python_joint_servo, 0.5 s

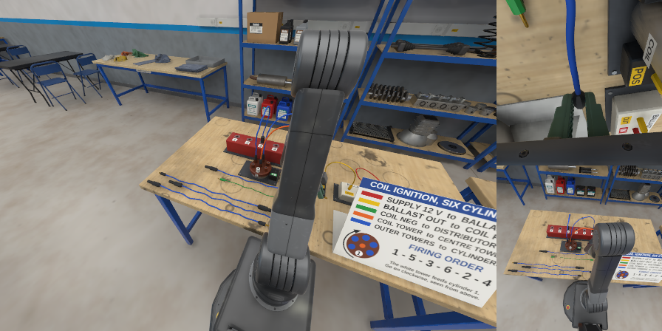R joints -8 33 119 -46 44 -38, 421 -105 69, -2 -51 -86, 100 -9 3, 13. Torso joints 453. Base. Head 22 44. Camera -93 30 658, 67 26 -70, 37 -93 0
arm.servo_j([-0.148, 0.579, 2.069, -0.797, 0.772, -0.669])
arm.gripper.move(0.013)
torso.move(0.453)
base.move(0.000, 0.000, 0.000)
head.move(0.377, 0.772)

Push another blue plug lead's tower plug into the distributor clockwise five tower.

arm.servo_j([-0.118, 0.383, 2.042, -0.366, 0.701, -0.930])
arm.gripper.move(0.000)
